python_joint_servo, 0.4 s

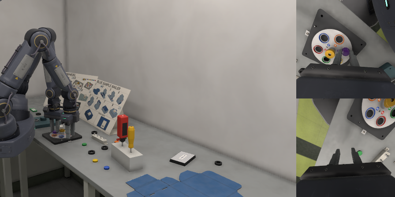R joints -41 44 -19 116 -9 31 61, 370 -47 76, -1 0 -100, 44 90 -1, 36. L joints -36 41 -27 140 -15 7 89, 275 146 39, 0 0 -100, -86 50 0, 24. Torso joints 588. Base. Camera 443 -1583 651, 21 95 -24, 98 -21 4
right.servo_j([-0.715, 0.777, -0.330, 2.020, -0.159, 0.544, 1.061])
right.gripper.move(0.036)
left.servo_j([-0.635, 0.723, -0.479, 2.451, -0.265, 0.116, 1.558])
left.gripper.move(0.024)
torso.move(0.588)
base.move(0.000, 0.000, 0.000)

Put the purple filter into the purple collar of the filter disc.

left.servo_j([-0.629, 0.736, -0.476, 2.450, -0.264, 0.104, 1.558])
left.gripper.move(0.018)
base.move(0.000, 0.000, -0.001)
